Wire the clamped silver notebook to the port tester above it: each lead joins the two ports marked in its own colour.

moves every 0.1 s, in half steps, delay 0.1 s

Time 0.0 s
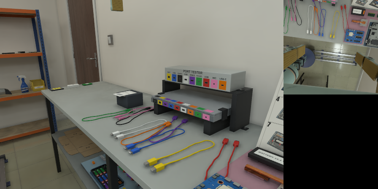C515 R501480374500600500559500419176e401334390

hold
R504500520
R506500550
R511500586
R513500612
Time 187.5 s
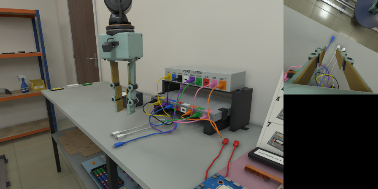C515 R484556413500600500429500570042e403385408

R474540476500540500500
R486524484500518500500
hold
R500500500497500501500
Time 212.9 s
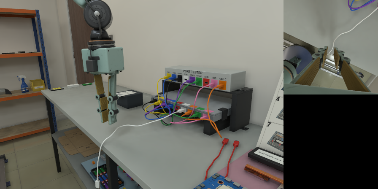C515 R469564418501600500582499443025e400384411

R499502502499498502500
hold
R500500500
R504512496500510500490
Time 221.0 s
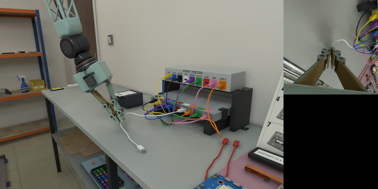C515 R476578444548588493587452488002e404391438

hold
hold
R501500498500500500532
hold
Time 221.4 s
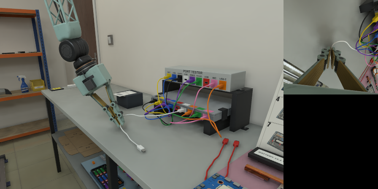C515 R476578444547588493587452488002e405391438

hold
hold
hold
hold
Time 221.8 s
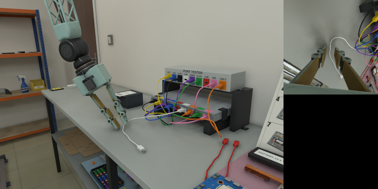C515 R476578444548588493587452488034e405391437

hold
R493482501
R486456502
R487436500502502501500
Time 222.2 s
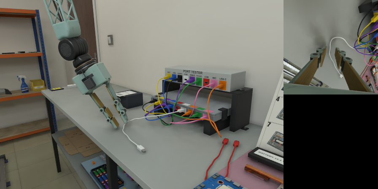C515 R474573444548588493587452488034e400387436

R497432496
R503436490504508502507
R507458486510520503500
R512482481515528505500
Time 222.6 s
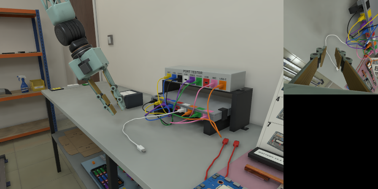C515 R475560442546589494586454476038e387379430

R513492478517532506500
R513490478518532504500
R512494481516532504500
R513498479515534505500
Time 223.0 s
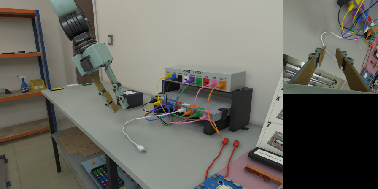C515 R477559438541591495578462451041e387379425

R513502479515534505500
R512502477515534505500
R512502481515536505500
R512500481513536506500
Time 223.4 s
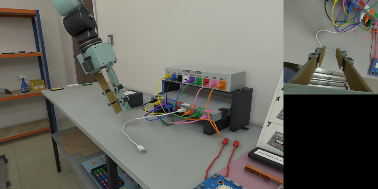C515 R480559434536593496566471430041e390379422

R513502479513536506500
R511500479514538507500
R513502473516550508500
R519502467520562510500
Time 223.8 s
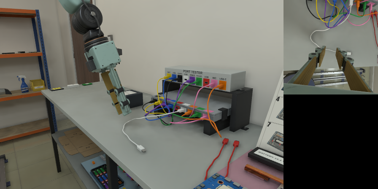C515 R482559429529596496541484410041e393381419

R522504464521570511500
R523504462521574513500
R523504462516574513500
R522504460513574513500
